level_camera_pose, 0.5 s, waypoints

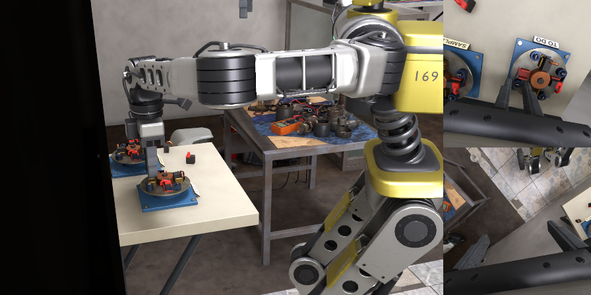R 66 204 1441, 0 100 0, -17 0 -99, 110. L -155 459 959, 0 100 0, 30 0 -96, 22. Base. Camera 511, -1 40 92, 100 1 0
R516551610500600500483500401110 L461615490500600500530500404022 B500500500

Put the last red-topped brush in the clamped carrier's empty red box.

L465607496500600500520500402031
